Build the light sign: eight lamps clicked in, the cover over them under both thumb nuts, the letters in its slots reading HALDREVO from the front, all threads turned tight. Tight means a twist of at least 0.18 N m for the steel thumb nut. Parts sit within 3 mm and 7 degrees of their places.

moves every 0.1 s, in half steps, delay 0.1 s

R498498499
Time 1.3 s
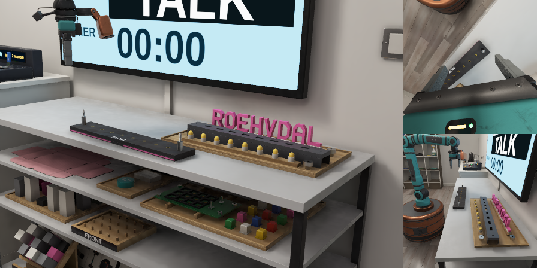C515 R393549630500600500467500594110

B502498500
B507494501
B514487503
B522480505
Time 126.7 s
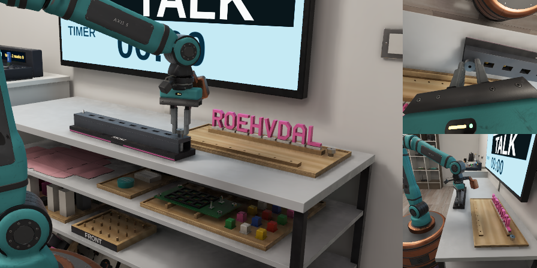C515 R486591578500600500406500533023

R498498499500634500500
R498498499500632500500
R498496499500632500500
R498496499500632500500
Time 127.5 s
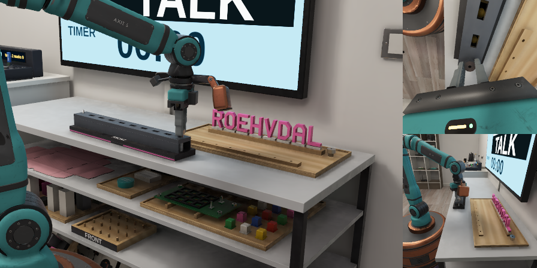C515 R486591578500600500540500592023

R497496500500632500500
R497496500500632500500
R497496500500632500500
R497496500500634500500
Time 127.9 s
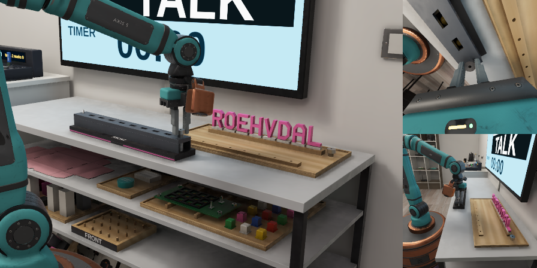C515 R486591578500600500593500538023

R498496499500634500500
R498496499500634500500
R498496499500630500500
R498496499500614500500
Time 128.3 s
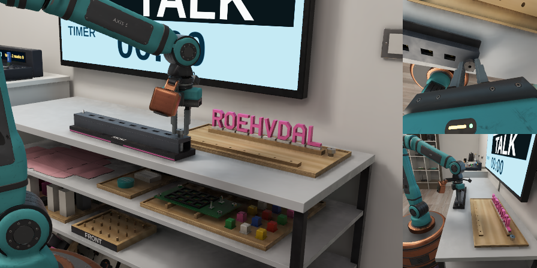C515 R486591578500600500596500471023

R498496499500592500500
R500496500500558500500
R500496500500530500500
hold
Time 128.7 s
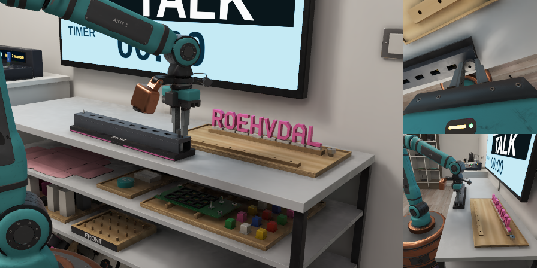C515 R486591578500600500569500428023

hold
hold
hold
R498496499500500500511
hold
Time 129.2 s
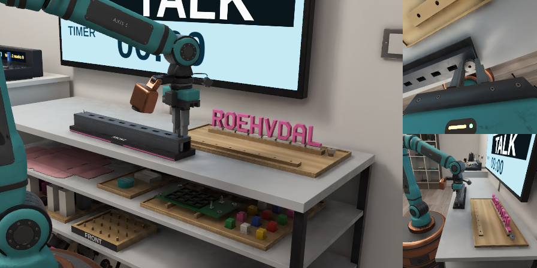C515 R486591578500600500568500427023

hold
hold
R497498500500484500500
R497498500500458500500
R500498500500424500500
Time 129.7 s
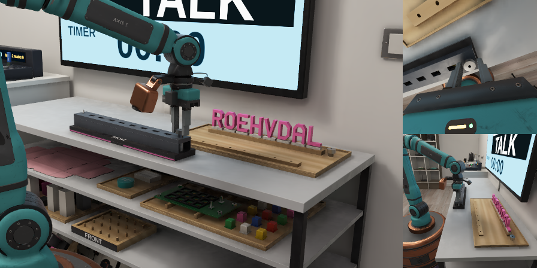C515 R486590578500600500569500428034

R500498500500396500500
R498498499500380500500
R498498499500372500500
R498498499500368500500
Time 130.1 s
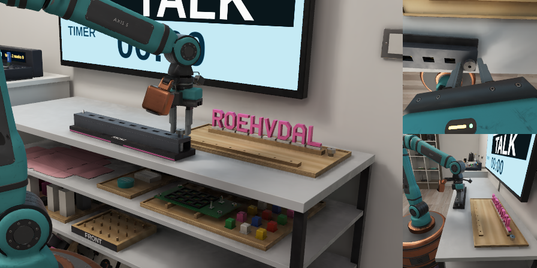C515 R486590578500600500598500481034

R498498499500366500500
R497498500500366500500
R497498500501368498500
R498498499501368498500
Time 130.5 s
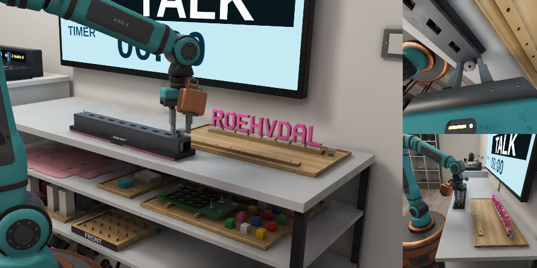C515 R486590578499600500584501555034

R498498499501368498500
R498498499500368500500
R498498499500368500500
R498498499500368500500
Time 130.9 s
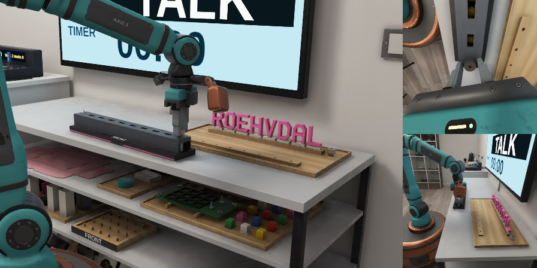C515 R486590578500600500531500595034

R498498499501366498500
R498498499501366498500
R498498499501366498500
R498498499500368500500
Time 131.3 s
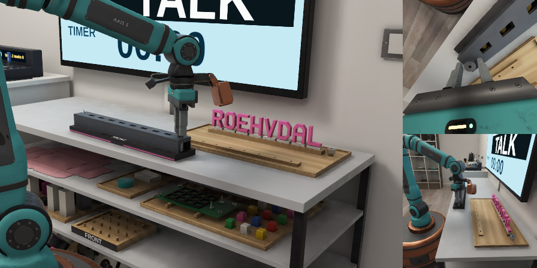C515 R486590578500600500447500585034

R498498499500368500500
R500498500500368500500
R500498500500368500500
R498498499500368500500
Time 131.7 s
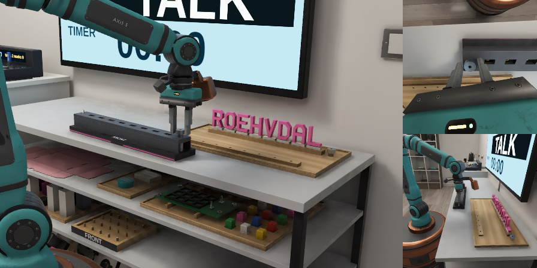C515 R486590578500600500406500534034

R498498499500368500500
R498498499500376500500
R498498499499394502500
R497498500499424502500
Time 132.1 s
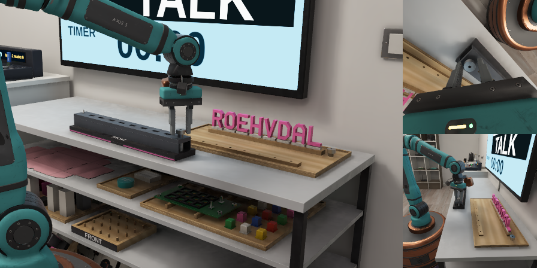C515 R486590578501600500408501460034

R499498502500458500500
hold
R498498499500496500500
R498498499500500500466
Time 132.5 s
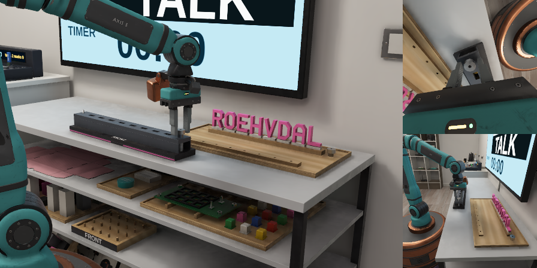C515 R486590578501600500427500432034

hold
hold
hold
R498498499500514500500
